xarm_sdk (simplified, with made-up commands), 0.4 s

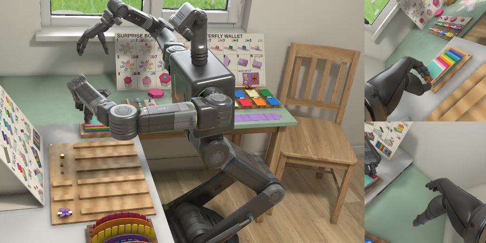R 368 -429 255, 0 0 -100, 100 0 0, 96, tips 15 -12 123, 21 106 124, 4 106 125, -13 107 122, -28 104 102. L 437 -171 73, 0 1 -100, 33 95 1, 20, tips 15 -29 124, 24 -64 125, 6 -64 125, -10 -42 58, -22 -41 53. Base. Camera 711 1493 1060, -33 -80 -50, -94 33 10
right.set_servo_cartesian([368.3, -429.0, 254.8, -179.8, -0.1, 90.0])
right.set_gripper_position(850)
right.move_thumb(15.0, -12.0, 123.1)
right.move_index(21.1, 105.6, 124.2)
right.move_middle(4.0, 106.3, 125.3)
right.move_ring(-12.5, 106.7, 121.6)
right.move_little(-28.1, 104.4, 102.2)
left.set_servo_cartesian([436.6, -171.2, 73.0, 179.5, 0.0, 160.9])
left.set_gripper_position(177)
left.move_thumb(14.9, -29.2, 124.3)
left.move_index(23.9, -64.2, 125.1)
left.move_middle(6.3, -64.1, 124.6)
left.move_ring(-9.9, -41.9, 58.0)
left.move_little(-21.9, -41.2, 53.2)
base.move(0.0, 0.0, 0.0)

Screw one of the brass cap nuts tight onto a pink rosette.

right.set_servo_cartesian([368.0, -429.4, 254.8, -179.9, -0.1, 89.9])
left.set_servo_cartesian([435.0, -171.1, 73.4, 180.0, 0.0, 196.9])
left.move_thumb(14.8, -29.5, 124.6)
left.move_index(23.9, -64.2, 125.2)
left.move_middle(6.3, -64.2, 124.7)
left.move_ring(-9.9, -40.2, 65.2)
left.move_little(-20.9, -39.2, 58.2)
base.move(0.0, 0.1, 0.0)
